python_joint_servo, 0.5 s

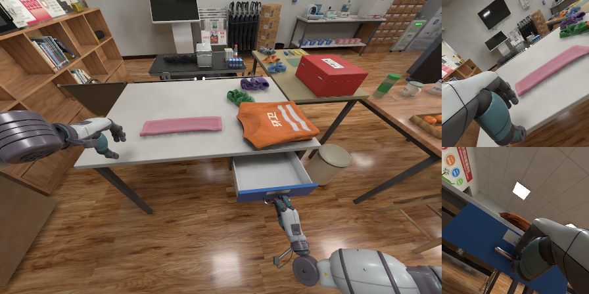R joints 37 64 -82 113 -87 -83 131, 463 -298 653, 87 0 -49, 49 -1 87, 0, tips 21 48 152, 29 63 153, 6 63 153. L joints 93 83 -71 134 42 -60 63, 623 338 942, 17 0 -99, -99 0 -17, 53, tips 22 -21 153, 30 -94 155, 6 -94 154. Torso joints 402. Base. Head -6 49. Camera 227 -8 1349, 65 -6 -75, -10 -100 0
right.servo_j([0.653, 1.121, -1.434, 1.980, -1.510, -1.450, 2.281])
right.gripper.move(0.000)
right.move_thumb(0.021, 0.048, 0.152)
right.move_index(0.029, 0.063, 0.153)
right.move_middle(0.006, 0.063, 0.153)
left.servo_j([1.621, 1.446, -1.235, 2.347, 0.730, -1.053, 1.104])
left.gripper.move(0.053)
left.move_thumb(0.022, -0.021, 0.153)
left.move_index(0.030, -0.094, 0.155)
left.move_middle(0.006, -0.094, 0.154)
torso.move(0.402)
base.move(0.000, 0.000, 0.000)
head.move(-0.098, 0.851)

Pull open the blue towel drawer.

right.servo_j([0.625, 1.130, -1.444, 2.002, -1.530, -1.474, 2.271])
right.move_thumb(0.025, 0.071, 0.143)
right.move_index(0.030, 0.052, 0.147)
right.move_middle(0.006, 0.057, 0.150)
left.servo_j([1.620, 1.450, -1.235, 2.349, 0.729, -1.051, 1.106])
left.gripper.move(0.052)
left.move_index(0.030, -0.095, 0.154)
head.move(-0.099, 0.852)
